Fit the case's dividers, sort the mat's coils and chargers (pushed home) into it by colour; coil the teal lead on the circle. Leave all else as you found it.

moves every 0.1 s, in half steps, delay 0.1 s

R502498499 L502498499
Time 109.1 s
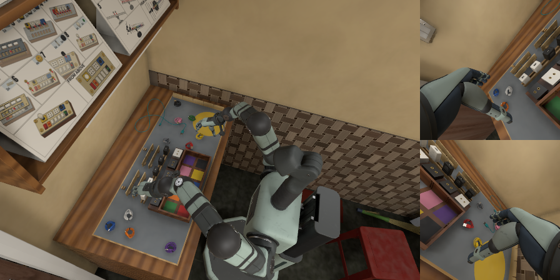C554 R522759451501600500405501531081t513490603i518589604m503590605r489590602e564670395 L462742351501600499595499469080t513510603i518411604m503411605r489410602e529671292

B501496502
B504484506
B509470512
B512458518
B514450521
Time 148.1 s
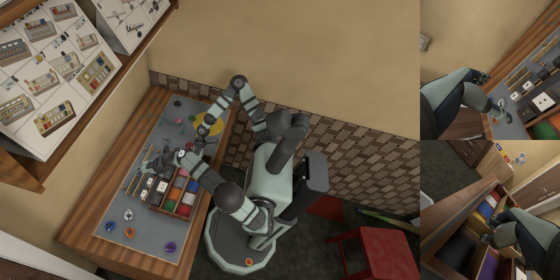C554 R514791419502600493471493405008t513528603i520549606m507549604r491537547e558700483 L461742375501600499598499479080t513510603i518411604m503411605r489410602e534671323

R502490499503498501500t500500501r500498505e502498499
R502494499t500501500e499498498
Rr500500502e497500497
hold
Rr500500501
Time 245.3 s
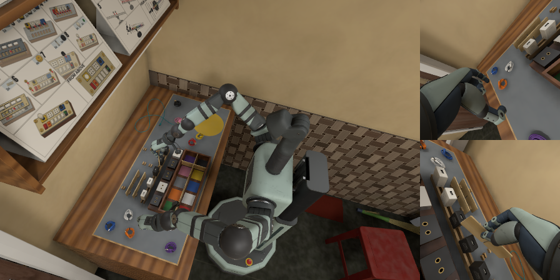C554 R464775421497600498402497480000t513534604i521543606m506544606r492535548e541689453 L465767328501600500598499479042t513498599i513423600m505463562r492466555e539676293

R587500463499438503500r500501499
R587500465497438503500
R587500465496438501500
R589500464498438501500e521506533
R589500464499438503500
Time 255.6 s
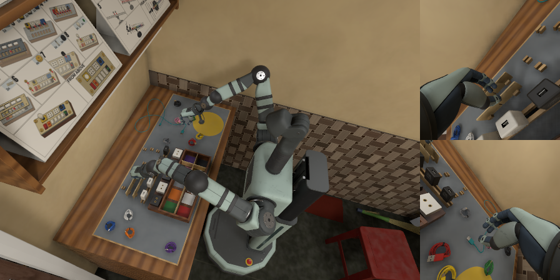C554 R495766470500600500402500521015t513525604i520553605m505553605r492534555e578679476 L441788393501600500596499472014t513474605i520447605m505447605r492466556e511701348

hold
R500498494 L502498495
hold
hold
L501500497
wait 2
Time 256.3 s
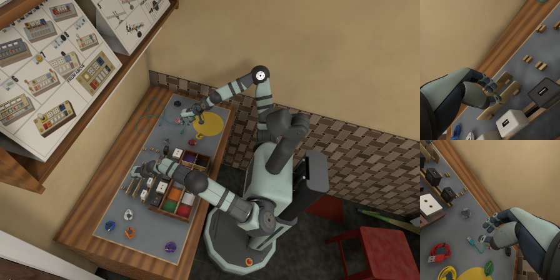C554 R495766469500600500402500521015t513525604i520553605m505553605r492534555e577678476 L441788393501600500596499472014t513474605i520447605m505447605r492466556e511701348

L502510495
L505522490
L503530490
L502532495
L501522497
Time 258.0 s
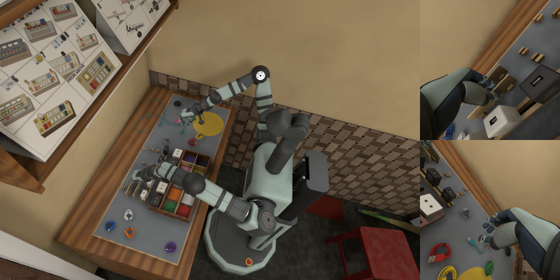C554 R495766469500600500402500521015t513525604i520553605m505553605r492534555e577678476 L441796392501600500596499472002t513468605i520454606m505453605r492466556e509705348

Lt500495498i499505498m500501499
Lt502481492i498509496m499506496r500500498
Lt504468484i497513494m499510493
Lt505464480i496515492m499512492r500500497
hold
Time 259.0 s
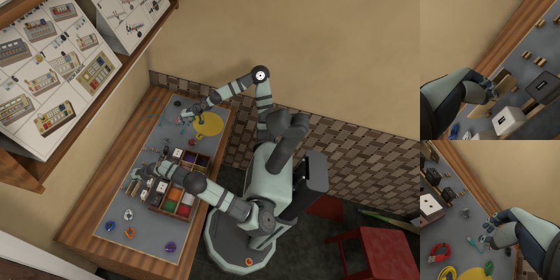C554 R495766469500600500402500520015t513525604i520553605m505553605r492534555e577678476 L441790392501600500596499472000t512465604i520456606m505455604r492466551e511701347

L525436486503518501500
L543450477503532501500e513452439
L562474466503546501500r500499498
L572490460503556501500
L575496461504560500500
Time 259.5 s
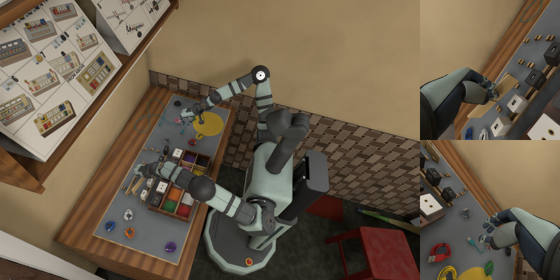C554 R495766469500600500402500520015t513525604i520553605m505553605r492534555e577678476 L450776388500600501587500450000t512465604i520456606m506455604r492466549e516688334

L576498463504562500500
L573500462503562501500r500499499
L571500462503560501500
L571500462504560500500
L573500462504562500500
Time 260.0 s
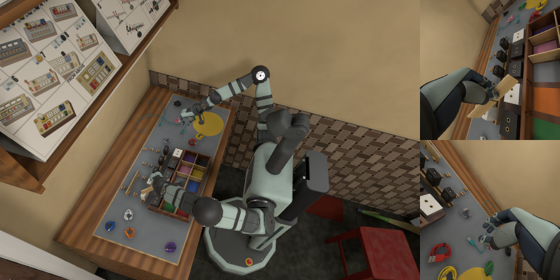C554 R495766469500600500402500520015t513525604i520553605m505553605r492534555e577678476 L470775378500600505546504411000t512465604i520456606m506455604r492464547e519683314

L573500462503562501500
L574500464503560501500
L572500464502556499500
L565506467502550499500
L548516475500536500500
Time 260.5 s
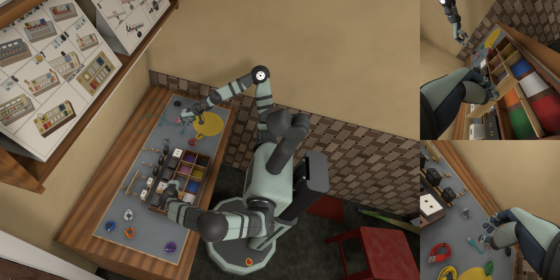C554 R495766469500600500402500520015t513525604i520553605m505553605r492534555e577678476 L490775369503600508491508401000t512465604i520456606m506455604r492464547e523683304

L530524484500522500500
L514526492500510500500
L505520496
L502512499
L502504499500500500500m498515491
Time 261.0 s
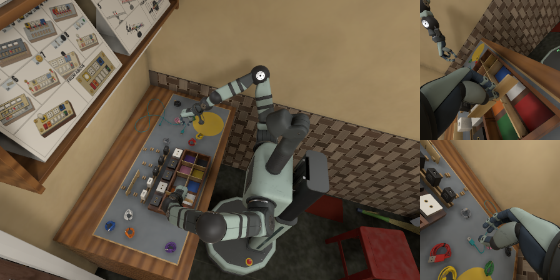C554 R495766469500600500402500521015t513525604i520553605m505553605r492534555e577678476 L497781365504600508472509404000t512465604i520456606m506455604r492464547e522684305

L502500499
hold
hold
hold
hold
L506502498497500510500
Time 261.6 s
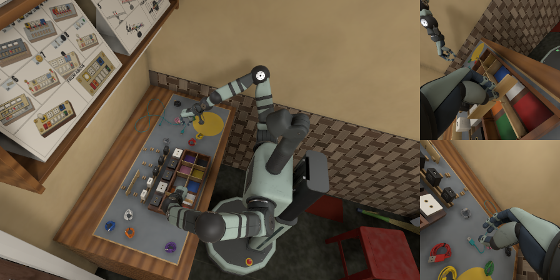C554 R495766469500600500402500520015t513525604i520553605m505553605r492534555e577678476 L497781365504600508472509404000t512465604i519456606m504456604r492464547e521685305

L507504497496498517500
L506506498496498512500
L504508499
L502508499
L501508497
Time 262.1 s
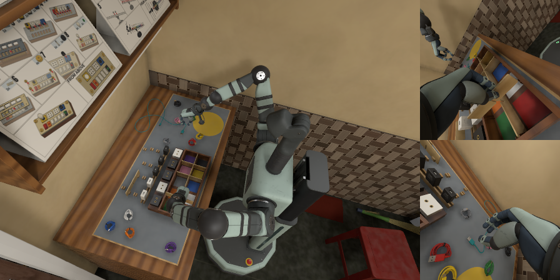C554 R495766469500600500402500521015t513525604i520553605m505553605r492534555e577678476 L498783365496600505472504404000t512465604i519456606m504456604r492464547e522682307

L504506499501500502500
L506504498
L506502498500500500500
L504502499499500496500
L500504500498500494500
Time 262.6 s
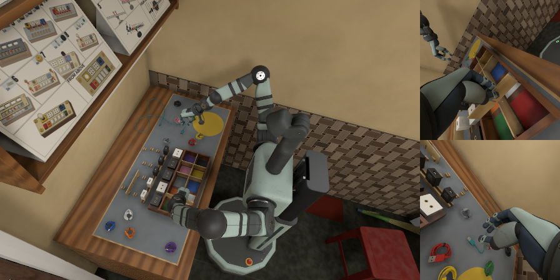C554 R495766469500600500402500521015t513525604i520553605m505553605r492534555e577678476 L499785364495600505472504404000t512465604i519456606m504456604r492464547e522683307

L498504501500500494500
L498504501500500494500
L497504499498500494500
hold
hold
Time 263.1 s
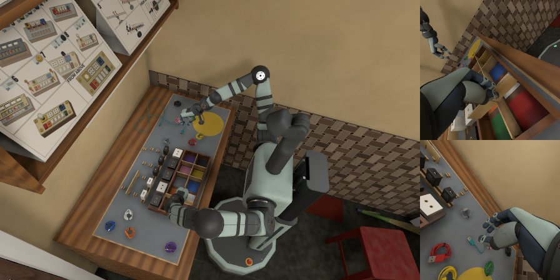C554 R495766469500600500402500521015t513525604i520553605m505553605r492534555e577678476 L498786365501600504472504404000t512465604i519456606m504456604r492464547e520685308

hold
L502508499
L502518499
L502524499
L502526499
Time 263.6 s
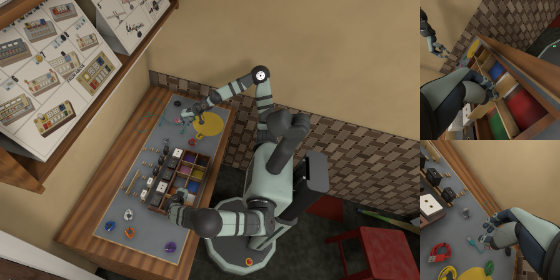C554 R495766469500600500402500521015t513525604i520553605m505553605r492534555e577678476 L498788365502600504472504404000t512465604i519456606m504456604r492464547e518686308

L502524499
L502518499
L504512499
L501506497
L501502497
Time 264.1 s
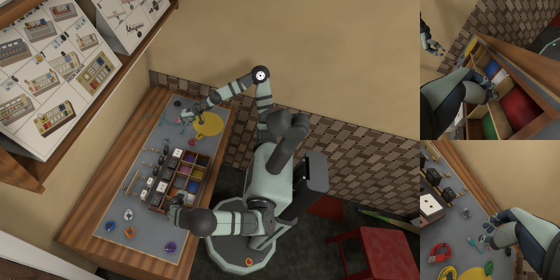C554 R495766469500600500402500521015t513525604i520553605m505553605r492534555e577678476 L498794365501600504472504404000t512465604i519456606m504456604r492464547e515690310

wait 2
Lt502483493i498509496m500508496
Lt499500500i500501500m500501500
Lt500501500i500499500m500499500
hold
Lt500500499i499499499m500499499
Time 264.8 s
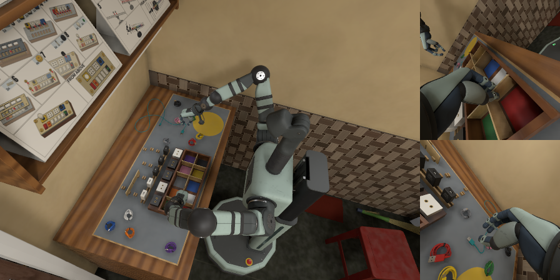C554 R495766469500600500402500521015t513525604i520553605m505553605r492534555e577678476 L498794365501600504472504404000t512467605i520454607m504455605r492464547e515690310

Li500496501m500499500
Lt500504499i500493499m500495500
Lt501508500i500489498m500492501r500501504
Li501491498
Lt500504501i501496500r500501504
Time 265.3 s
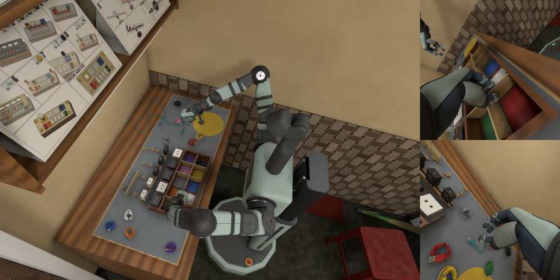C554 R495766469500600500402500521015t513525604i520553605m505553605r492534555e577678476 L498794364501600504472504404008t512471604i519450606m504450605r492464548e515690310

Lm501500500r500501504
Lt500499500i500502500r500501504
hold
Lr500500502
L502486499
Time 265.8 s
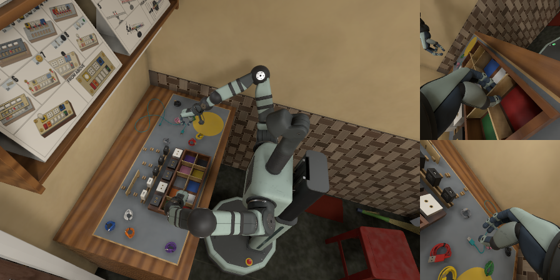C554 R495766469500600500402500520015t513525604i520553605m505553605r492534555e577678476 L498794365501600504472504404015t512474605i520447605m505447605r492466554e515690310

L502462499e518482487
L500440500500498500500
L495426504500494500500
L475432512500482500500
L445454525500464500500
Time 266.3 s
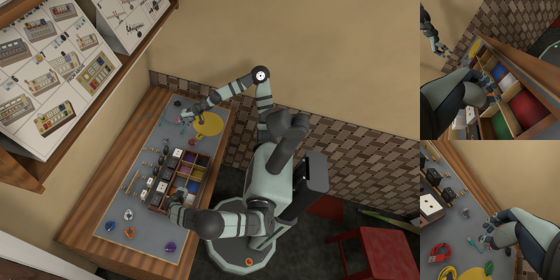C554 R495766469500600500402500521015t513525604i520553605m505553605r492534555e577679476 L497783365501600504474504403014t513474604i520447605m505447605r492466555e521684307

L424476535499450498500
L415490541499444498500
L415496541500440500500
L419498539498440501500
L420498539498440501500
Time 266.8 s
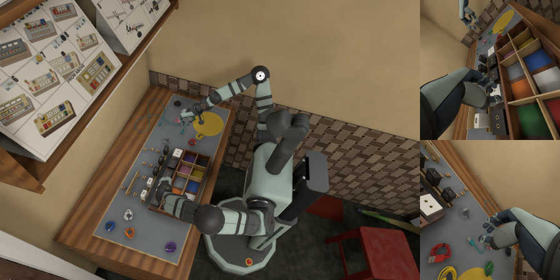C554 R495766469500600500402500520015t513525604i520553605m505553605r492534555e577679476 L477776374501600503520503402014t513474604i520447605m505447605r492466555e520684311

L421498539500440500500
L419498539500440500500
L419500539498440501500
L419500539498438501500
L416500538498438501500
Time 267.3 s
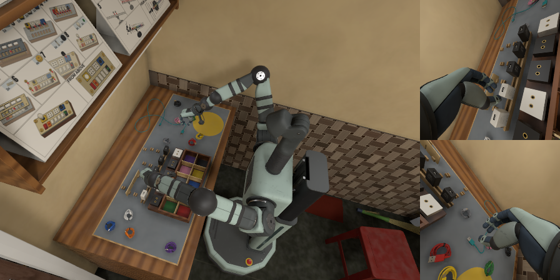C554 R495766469500600500402500521015t513525604i520553605m505553605r492534555e577678476 L454776385501600501570501428014t513474604i520447605m505447605r492466555e515688327

L422508536498444501500
L431522532498452501500
L449534524500466500500
L474542510500482500500
L492538501500492500500
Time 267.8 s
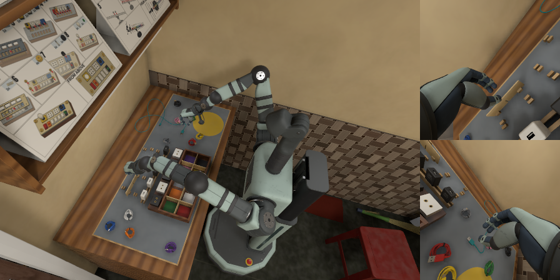C554 R495766469500600500402500521015t513525604i520553605m505553605r492534555e577678476 L434780394501600500595499468014t513474604i520447605m505447605r492466555e510702348

L499526498
L501516497
L501510497
hold
hold
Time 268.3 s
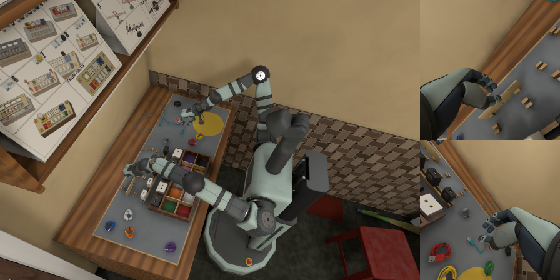C554 R495766469500600500402500520015t513525604i520553605m505553605r492534555e578678476 L432787395501600500596499472014t513474604i520447605m505447605r492466555e509708350

hold
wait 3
L503514497
L505528496
L503534497
L503532497
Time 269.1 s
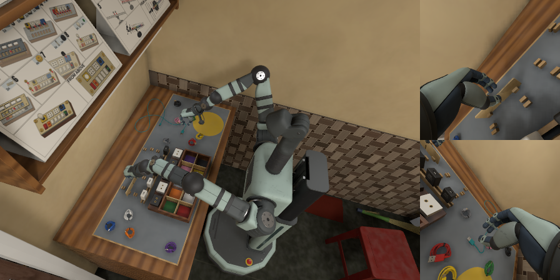C554 R495766469500600500402500521015t513525604i520553605m505553605r492534555e577678476 L432791394501600500596499472014t513474604i520447605m505447605r492466555e508709350

L503518497
hold
hold
Lt500498500i500501500m500502500
Lt500495500i500504500m500505500
L502500499
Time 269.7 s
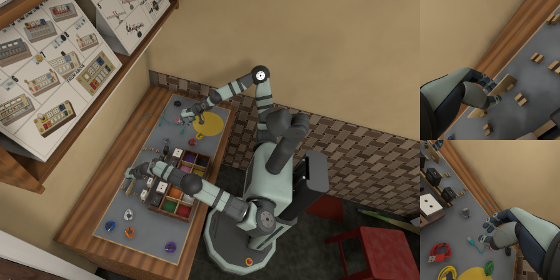C554 R495766469500600500402500520015t513525604i520553605m505553605r492534555e578678476 L433795394501600500596499471014t513474604i520447605m505447605r492466555e508712350

Lt500495500i500504500m500505500
Lt500495500i500504500m500505500
Lt500495500i500504500m500505500
Lt500495500i500505500m500505500
Lt500500499i500505500m500500499
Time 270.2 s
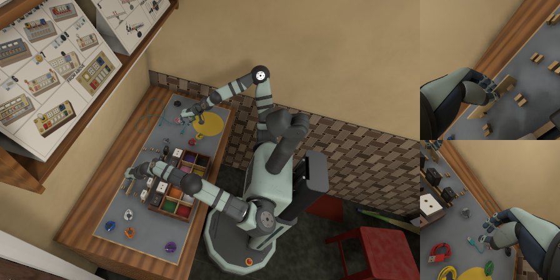C554 R495766469500600500402500521015t513525604i520553605m505553605r492534555e577678476 L433795395501600500596499471001t513467605i520453605m506454606r492466555e508712351

Lt501493497i499502499m499504498
Lt502479491i498507496m499509495r500500498
Lt504469484i497512493m498515492
Lt505467482i497515493m498516491r500500497
Lt504469482m498516490
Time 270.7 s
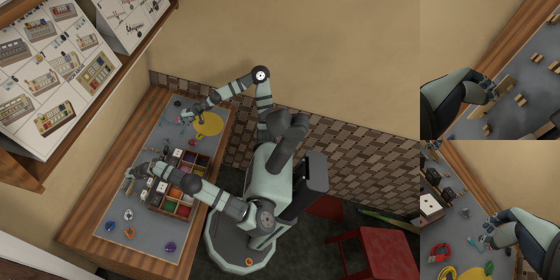C554 R495766469500600500402500521015t513525604i520553605m505553605r492534555e577678476 L433796395501600500596499471000t513465604i520455605m506455605r492466554e508712351

Li497515493r500500498
Li501515492r500500498
Lr500500498
hold
Li499515493m499517490r500500498
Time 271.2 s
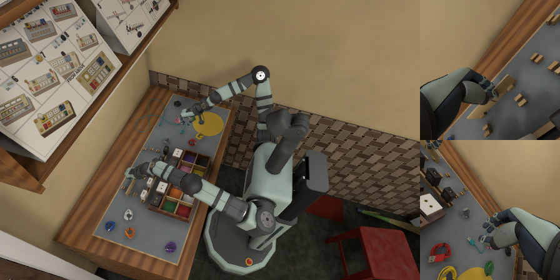C554 R495766469500600500402500521015t513525604i520553605m505553605r492534555e578678476 L433796395501600500596499471000t512464604i517455605m505455605r492466550e508712351

L503494497
L501474497
L501450497i496514494r500499498
L503434497
L507428495500502500500
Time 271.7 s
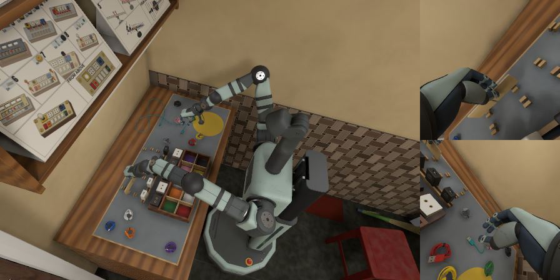C554 R495766469500600500402500520015t513525604i520553605m505553605r492534555e578678476 L432788394501600500596499471000t513465604i522456605m505455605r492465548e508709350

L523434493500514500500
L545446489501526502500i494513493r500499500
L571468484503542501500e513442433
L591486481503556501500
L597496478505562502500
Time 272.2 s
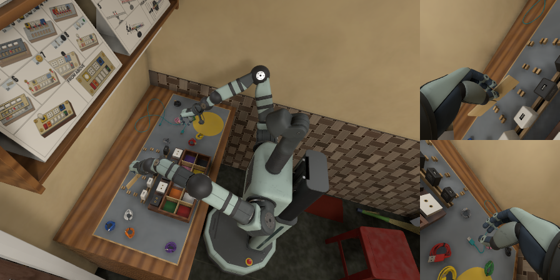C554 R495766469500600500402500520015t513525604i520553605m505553605r492534555e577678476 L444775392500600501586500449000t513465604i522456605m505455606r492464547e513693340

L597498478505562502500
L593500480503562501500
L591500481503562501500
L594500482504562500500
L593500480504562500500
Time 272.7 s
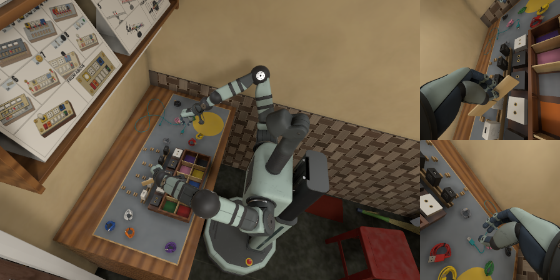C554 R495766469500600500402500521015t513525604i520553605m505553605r492534555e577679476 L470775388500600505543505410000t513465604i522456605m505455606r492464547e518685322

L595500479503562501500
L595500479503562501500
L591502481503558501500
L581504482502552499500t505469482i494514492
L562512487502538499500
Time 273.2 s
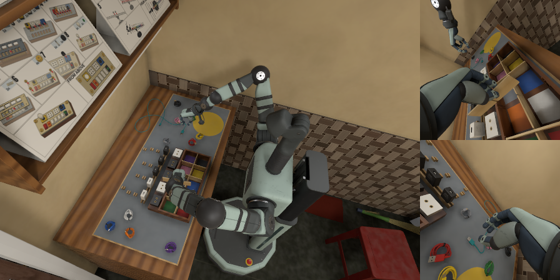C554 R495766469500600500402500520015t513525604i520553605m505553605r492534555e577679476 L495775383502600508488508401000t513465604i522456605m505455606r492464547e521682314

L541522491500524500500
L523526493500512500500
L507522497500504500500
L501514497
L501508497
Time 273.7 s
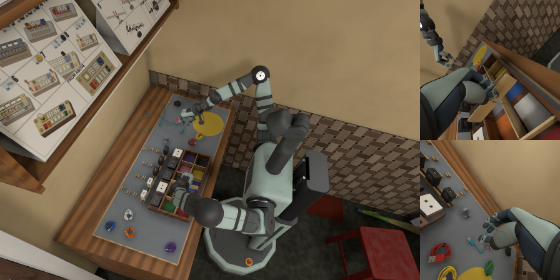C554 R495766469500600500402500521015t513525604i520553605m505553605r492534555e577679476 L503780382503600508472509404000t513465604i518455605m505456605r492464547e520683315

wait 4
Lt504470483
hold
hold
L503504501501510508500
L504508500503516514500
